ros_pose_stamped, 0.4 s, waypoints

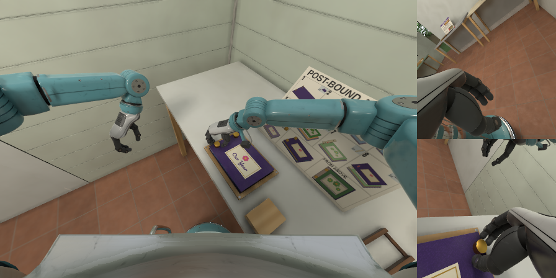R 462 -37 881, 0 -2 -100, 37 93 -2, 31, tips 16 24 124, 24 72 126, 6 69 126. L 432 287 927, 0 0 -100, 86 -52 0, 33, tips 15 -23 124, 24 -70 125, 7 -71 126. Base. Head 0 54. Camera 139 0 1362, 58 0 -81, 0 -100 0
right_pose: {position: {x: 0.4616, y: -0.0373, z: 0.8815}, orientation: {x: 0.188, y: 0.982, z: -0.009, w: 0.002}}
right_gripper: {position: 0.0309}
right_thumb: {thumb_x: 0.0159, thumb_y: 0.0244, thumb_z: 0.1238}
right_index: {index_x: 0.0236, index_y: 0.0719, index_z: 0.1259}
right_middle: {middle_x: 0.0065, middle_y: 0.0685, middle_z: 0.1255}
left_pose: {position: {x: 0.4318, y: 0.2874, z: 0.9270}, orientation: {x: 0.871, y: 0.492, z: -0.002, w: 0.000}}
left_gripper: {position: 0.0329}
left_thumb: {thumb_x: 0.0152, thumb_y: -0.0229, thumb_z: 0.1241}
left_index: {index_x: 0.0239, index_y: -0.0704, index_z: 0.1254}
left_middle: {middle_x: 0.0065, middle_y: -0.0713, middle_z: 0.1256}
base: {forward: 0.0000, left: 0.0000, turn_left: 0.000}
head: {pan: 0.001, tilt: 0.948}

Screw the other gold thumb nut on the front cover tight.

right_pose: {position: {x: 0.4596, y: -0.0363, z: 0.8830}, orientation: {x: -0.126, y: 0.992, z: -0.005, w: 0.000}}
right_gripper: {position: 0.0163}
right_thumb: {thumb_x: 0.0159, thumb_y: 0.0254, thumb_z: 0.1238}
right_index: {index_x: 0.0236, index_y: 0.0647, index_z: 0.1240}
right_middle: {middle_x: 0.0065, middle_y: 0.0687, middle_z: 0.1255}
left_pose: {position: {x: 0.4312, y: 0.2878, z: 0.9276}, orientation: {x: 0.869, y: 0.494, z: 0.000, w: 0.000}}
left_gripper: {position: 0.0338}
left_thumb: {thumb_x: 0.0151, thumb_y: -0.0231, thumb_z: 0.1241}
left_index: {index_x: 0.0238, index_y: -0.0704, index_z: 0.1254}
left_middle: {middle_x: 0.0066, middle_y: -0.0714, middle_z: 0.1256}
base: {forward: -0.0001, left: 0.0000, turn_left: 0.000}
